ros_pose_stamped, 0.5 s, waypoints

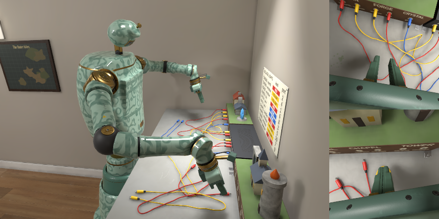R 573 -410 80, 42 7 -90, 18 -98 0, 0. L 469 328 168, 34 -1 -94, -2 -100 0, 21. Base. Camera 518 -1057 641, -20 91 -36, 98 20 -5
right_pose: {position: {x: 0.5734, y: -0.4096, z: 0.0802}, orientation: {x: -0.972, y: -0.088, z: -0.218, w: 0.019}}
right_gripper: {position: 0.0000}
left_pose: {position: {x: 0.4686, y: 0.3279, z: 0.1677}, orientation: {x: 0.985, y: -0.008, z: 0.172, w: 0.002}}
left_gripper: {position: 0.0212}
base: {forward: 0.0000, left: 0.0000, turn_left: 0.000}

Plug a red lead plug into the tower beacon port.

right_pose: {position: {x: 0.5790, y: -0.3445, z: 0.0733}, orientation: {x: -0.973, y: -0.072, z: -0.218, w: 0.016}}
right_gripper: {position: 0.0230}
left_pose: {position: {x: 0.4687, y: 0.3281, z: 0.1677}, orientation: {x: 0.985, y: -0.008, z: 0.172, w: 0.002}}
